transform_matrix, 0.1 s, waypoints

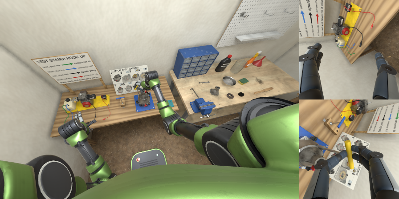R 668 -19 1143, 48 65 -59, 35 48 81, 7, tips 0 -12 144, 12 12 146, -12 13 146. L 425 385 1148, 69 33 -65, -58 -28 -76, 126, tips 0 75 145, 12 -74 147, -12 -74 147. Base. Head -12 58. Camera 101 -14 1834, 52 -11 -85, -21 -98 0
right matrix: -0.805 0.349 0.479 0.668 0.593 0.479 0.648 -0.019 -0.003 0.805 -0.593 1.143; gripper: 0.007; thumb: 0.000 -0.012 0.144; index: 0.012 0.012 0.146; middle: -0.012 0.013 0.146
left matrix: 0.432 -0.582 0.689 0.425 -0.902 -0.279 0.330 0.385 0.000 -0.763 -0.646 1.148; gripper: 0.126; thumb: 0.000 0.075 0.145; index: 0.012 -0.074 0.147; middle: -0.012 -0.074 0.147
base: 0.000 0.000 0.000
head: -0.208 1.014

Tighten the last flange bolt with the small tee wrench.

right matrix: -0.409 0.539 0.736 0.671 0.913 0.243 0.329 -0.013 -0.001 0.807 -0.591 1.143; gripper: 0.000; thumb: 0.000 0.013 0.129; index: 0.012 -0.010 0.136; middle: -0.012 -0.007 0.136
left matrix: 0.432 -0.583 0.689 0.426 -0.902 -0.280 0.329 0.385 0.001 -0.763 -0.646 1.147
base: 0.000 -0.001 0.000
head: -0.215 1.013
